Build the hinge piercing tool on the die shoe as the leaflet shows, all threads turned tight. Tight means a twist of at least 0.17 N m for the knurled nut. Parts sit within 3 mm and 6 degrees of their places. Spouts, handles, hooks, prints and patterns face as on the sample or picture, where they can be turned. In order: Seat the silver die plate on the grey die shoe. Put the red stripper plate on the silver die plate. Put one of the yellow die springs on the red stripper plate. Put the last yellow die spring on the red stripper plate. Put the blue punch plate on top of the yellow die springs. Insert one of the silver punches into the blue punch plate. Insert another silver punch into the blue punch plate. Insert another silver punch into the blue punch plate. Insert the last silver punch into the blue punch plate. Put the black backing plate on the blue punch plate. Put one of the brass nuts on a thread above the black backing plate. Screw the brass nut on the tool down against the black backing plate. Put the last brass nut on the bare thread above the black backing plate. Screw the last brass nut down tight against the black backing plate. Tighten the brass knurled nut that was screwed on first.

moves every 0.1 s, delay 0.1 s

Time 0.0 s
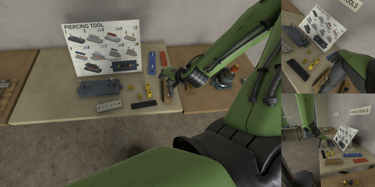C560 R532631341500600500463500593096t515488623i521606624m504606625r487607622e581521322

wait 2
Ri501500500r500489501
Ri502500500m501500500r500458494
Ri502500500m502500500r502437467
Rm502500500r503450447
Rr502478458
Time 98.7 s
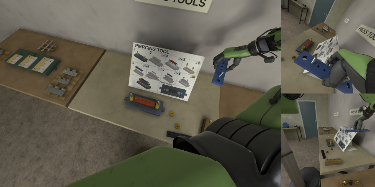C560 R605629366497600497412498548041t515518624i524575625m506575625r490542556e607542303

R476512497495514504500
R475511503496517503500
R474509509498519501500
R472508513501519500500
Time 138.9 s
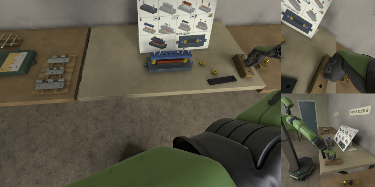C560 R647629376500600500508500600005t515535625i525555627m507557626r490540566e610547300

Rr500500498
Rr500500497
Ri499498499
Rr500500498
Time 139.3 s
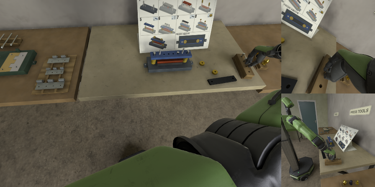C560 R647629376500600500508500600005t515536625i524555626m506557626r490541563e610547300

hold
hold
R500499500
R500494500e500494500
R500486500e500486500
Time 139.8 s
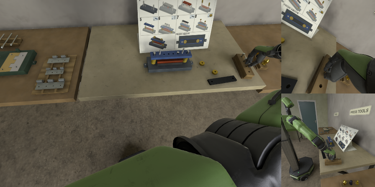C560 R647629376500600500508500600005t515536625i524555626m506557626r490541562e610546300

R499478500e500480500
R499473499e499477501
R499471499e499476501
R499474499500500499500e500477501
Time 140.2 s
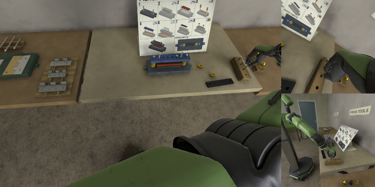C560 R647628376499600500507500600005t515536625i524555626m506557626r490541562e610547300

R499476499e500477500
R499477499e500478500
R499481499e501478499
R498489499e501485499
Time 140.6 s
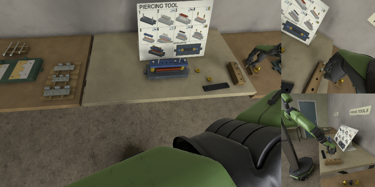C560 R648628376500600500507500600005t515536625i524555626m506557626r490541562e610545300

hold
hold
hold
R500499500
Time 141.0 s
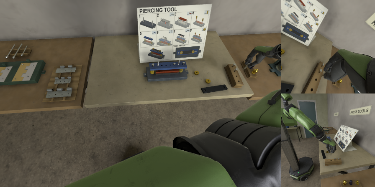C560 R647629376500600500507500600005t515536625i524555626m506557626r490541562e610547300

hold
R496498500500499500500
R491498502500496501500
R482498505499493503500
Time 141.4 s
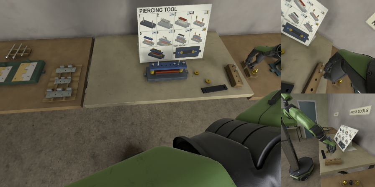C560 R646629376500600500506500600005t515536625i524555626m506557626r490541562e610547300

R472497508498489504500
R462495513499487503500
R455493516500486503500
R450491518500487502500
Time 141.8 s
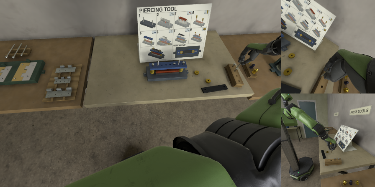C560 R633627380496600498490502599005t515536625i524555626m506557626r490541562e607543303

R449492517500488502500
R449492516501489501500
R449492515501490501500
R448492513501491501500
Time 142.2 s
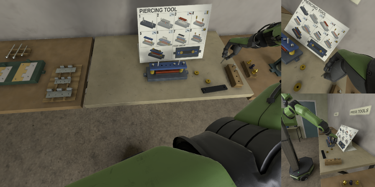C560 R612624387494600498473501596005t515536625i524555626m506557626r490541562e603537308

R447492510501491501500
R447492506501491501500
R447493502501491501500
R447493499501491501500
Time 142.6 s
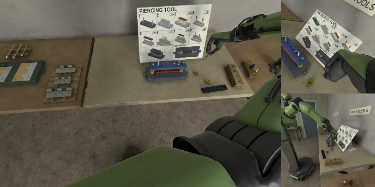C560 R592622391494600498462500592005t515536625i524555626m506557626r490541562e599532312

R447492497501492501500
R447492494501493501500
R446492492501494500500
R447492491501497499500
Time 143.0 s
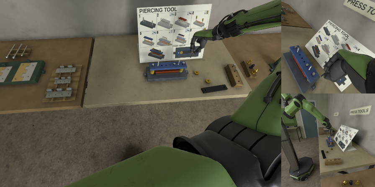C560 R570619390493600498451498587005t515536625i524555626m506557626r490541562e593526315

R446492492501499498500
R455498494501502497500
R469509496500506496500
R484514498500507497500t499504499r500501499
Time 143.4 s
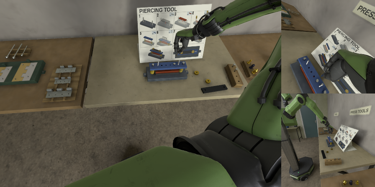C560 R547617387498600500450499587005t515536625i524555626m506557626r490541562e579516322

R495512499500505498500
R500507500500503500500
hold
hold
